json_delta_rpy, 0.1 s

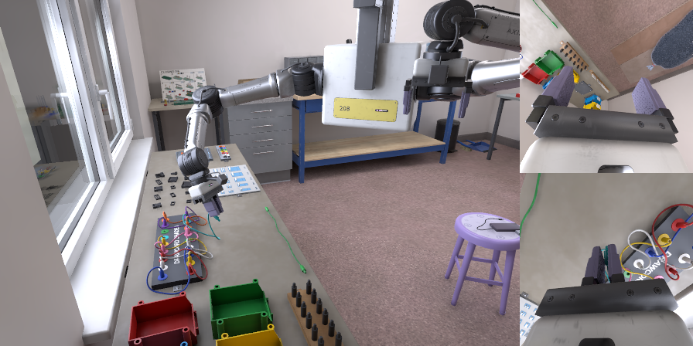R 493 -351 132, 1 41 -91, 100 1 2, 10. L 430 221 482, 0 0 -100, 0 100 0, 94. Base. Camera 1225 250 634, -80 -47 -37, -49 87 -4

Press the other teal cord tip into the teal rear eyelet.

{"right": {"position": {"x": 6.7, "y": -18.1, "z": 0.2}, "rotation": {"roll": -4.0, "pitch": 0.0, "yaw": 0.2}, "grip": 0.00}}
